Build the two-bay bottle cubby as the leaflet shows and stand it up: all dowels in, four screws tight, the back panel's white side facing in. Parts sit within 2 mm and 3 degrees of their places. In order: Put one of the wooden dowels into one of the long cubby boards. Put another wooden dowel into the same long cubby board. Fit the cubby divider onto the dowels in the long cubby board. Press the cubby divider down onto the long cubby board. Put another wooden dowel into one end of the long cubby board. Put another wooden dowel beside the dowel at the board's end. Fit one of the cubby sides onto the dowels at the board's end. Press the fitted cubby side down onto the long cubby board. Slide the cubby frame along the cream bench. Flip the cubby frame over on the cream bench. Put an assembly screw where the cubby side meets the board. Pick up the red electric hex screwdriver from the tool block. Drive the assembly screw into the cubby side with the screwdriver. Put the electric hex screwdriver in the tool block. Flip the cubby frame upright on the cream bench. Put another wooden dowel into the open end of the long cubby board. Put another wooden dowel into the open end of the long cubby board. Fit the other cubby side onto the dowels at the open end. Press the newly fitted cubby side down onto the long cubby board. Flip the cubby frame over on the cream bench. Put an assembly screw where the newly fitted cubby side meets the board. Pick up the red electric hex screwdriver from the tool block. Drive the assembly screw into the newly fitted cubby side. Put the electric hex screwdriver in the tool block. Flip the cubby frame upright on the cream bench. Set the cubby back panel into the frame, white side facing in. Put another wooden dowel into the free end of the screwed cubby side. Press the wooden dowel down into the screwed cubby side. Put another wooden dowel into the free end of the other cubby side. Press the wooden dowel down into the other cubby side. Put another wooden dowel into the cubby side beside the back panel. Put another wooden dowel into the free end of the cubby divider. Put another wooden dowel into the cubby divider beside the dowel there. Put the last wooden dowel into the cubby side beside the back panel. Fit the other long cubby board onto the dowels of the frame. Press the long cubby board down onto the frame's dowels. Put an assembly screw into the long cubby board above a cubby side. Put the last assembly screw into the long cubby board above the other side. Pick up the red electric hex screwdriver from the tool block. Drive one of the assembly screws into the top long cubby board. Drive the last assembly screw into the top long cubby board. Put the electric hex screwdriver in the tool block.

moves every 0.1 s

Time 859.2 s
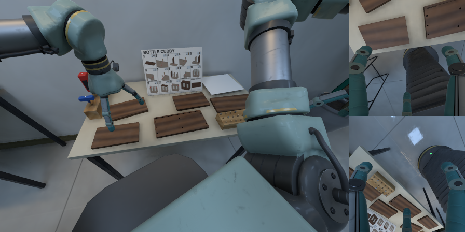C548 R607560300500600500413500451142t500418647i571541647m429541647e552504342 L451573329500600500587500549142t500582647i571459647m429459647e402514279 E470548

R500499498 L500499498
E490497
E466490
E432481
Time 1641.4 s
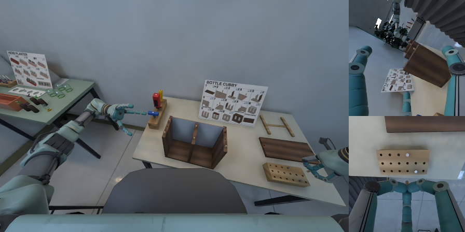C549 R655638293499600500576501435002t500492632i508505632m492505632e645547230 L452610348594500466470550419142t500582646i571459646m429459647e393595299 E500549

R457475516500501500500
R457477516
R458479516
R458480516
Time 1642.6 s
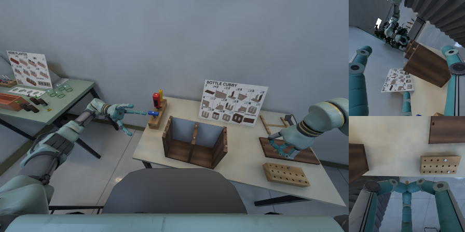C549 R614620310500600500575500433002t500492632i508505632m492505632e645553247 L453610348594500466470550419142t500582646i571459646m429459647e394595299 E500549

R453485518e493508543
R452485519500501500500e490508546
R451485519
R452486518
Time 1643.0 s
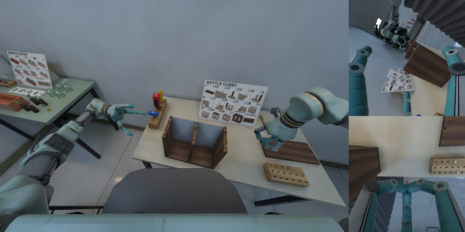C549 R600616316500600500574500433002t500492632i508505632m492505632e643556260 L453610348594500466470550419142t500582646i571459646m429459647e394595299 E500549

R454487517
R455488516
R457488516
R457489516
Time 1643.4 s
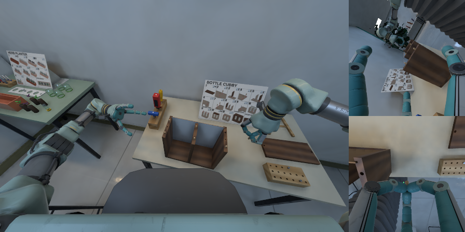C549 R586612322500600500574500433002t500492632i508505632m492505632e638558274 L453610348594500466470550419142t500582646i571459646m429459647e394595299 E500549

R457490516500501501500
R457492516
R458494516
R461497514500501500500
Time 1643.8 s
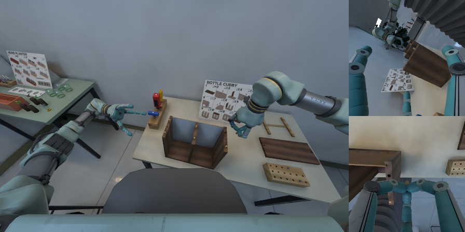C549 R572610327499600500574501432002t500492632i508505632m492505632e630559287 L453610348594500466470550419142t500582646i571459646m429459647e394595299 E500549

R467499512
R477501508
hold
hold
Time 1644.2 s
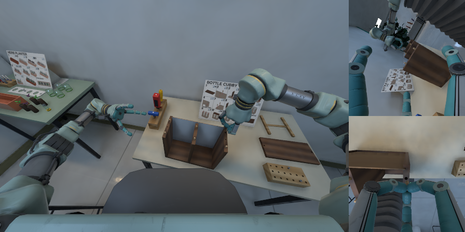C549 R564610331500600500573500432002t500492632i508505632m492505632e624560295 L453610348594500466470550419142t500582646i571459646m429459647e394595298 E500549

hold
hold
R500504499501500500500
R500509499
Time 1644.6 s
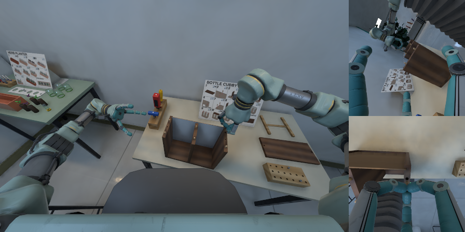C549 R564610331499600500573501432002t500492632i508505632m492505632e624560295 L453610348594500466470550419142t500582646i571459646m429459647e394595299 E500549

hold
R501505498
hold
hold
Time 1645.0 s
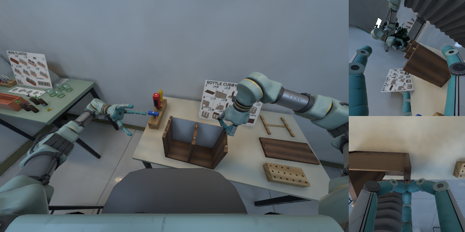C549 R564613331500600501573501432002t500492632i508505632m492505632e624561295 L453610348594500466470550419142t500582646i571459646m429459647e394595299 E500549

R500499499
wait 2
R499500499
R499501499
hold
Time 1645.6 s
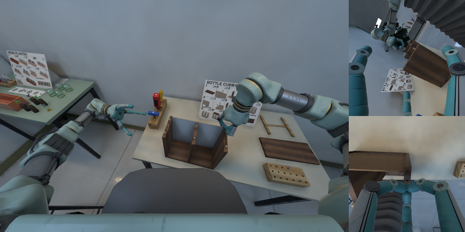C549 R564613331500600501573501432002t500492632i508505632m492505632e624562295 L453610348594500466470550419142t500582646i571459646m429459647e394595299 E500549

R500502499
hold
R500502499
R500501499
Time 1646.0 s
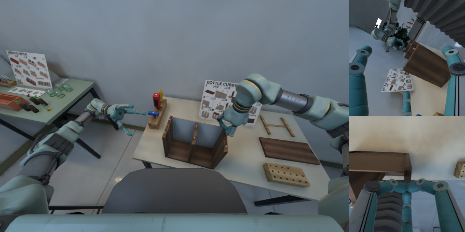C549 R564614331500600501573501432002t500492632i508505632m492505632e624562295 L453610348594500466470550419142t500582646i571459646m429459647e394595299 E500549

R500503499
R500508499
R500515499
R500521499
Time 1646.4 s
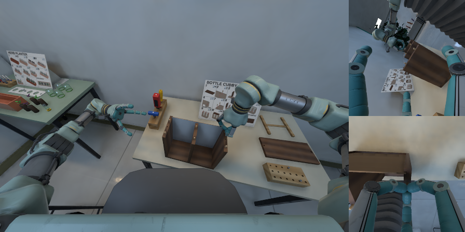C549 R564616332499600501573501432002t500492632i508505632m491505632e624563295 L453610348594500466470551419142t500582646i571459646m429459647e394595299 E500549

R500525499
R500525499
R500524499499500499500
Ri473484470m527484471
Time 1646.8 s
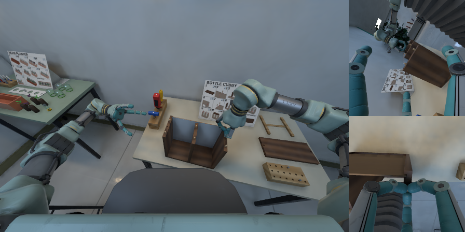C549 R564619333500600502573502431003t500492631i508506631m491506631e624565296 L453610348594500466471551419142t500582646i571459646m429459647e394595300 E500549

hold
R501518498
hold
hold
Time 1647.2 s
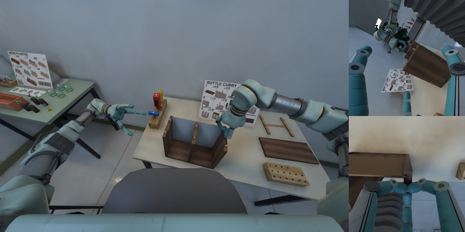C549 R564619333500600502573501431003t500492630i508506631m491506631e624565296 L453610349594500466470551419142t500582646i571459646m429459647e395595301 E500549

R501512498 L494495506502498506500
R501507498 L487491511504496512500
R501503498 L483486515506495517500
R501499498t500515488i478487480m522487480 L484484515507494520500
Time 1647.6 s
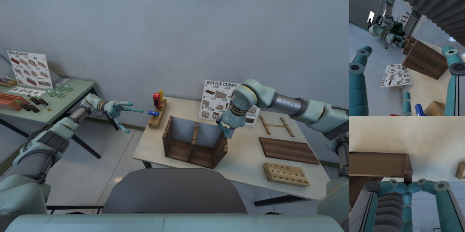C549 R564619332500600501573500432003t500492631i508506631m491506631e624565296 L449608352594512469467550420142t500582646i571459646m429459647e392591300 E500549

R500498498t500505496i491495494m509495494 L486482513508493521500
Rt500499500i500500499m500500499 L489481512508493522500
Rt500498499i502501499m499501499 L490481510508493522500
R500499499t500496500i503502500m497502500 L491481510508493522500
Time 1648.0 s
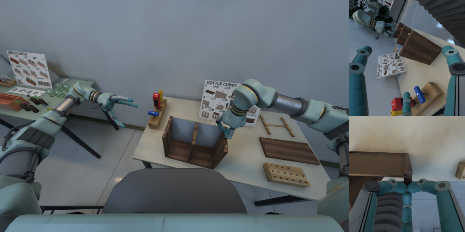C549 R563619331500600501573500432005t500491631i509506631m491506631e624564295 L445604355590537478461549422142t500582646i571459646m429459647e385584298 E500549

Rt500495500i504502500m496502500 L491481509508492522500
Rt500493501i505503501m495503501 L491481509508492522500
Rm496502501 L491481509508493522500
Rt500496501i503501501m497501501 L491481509508493522500
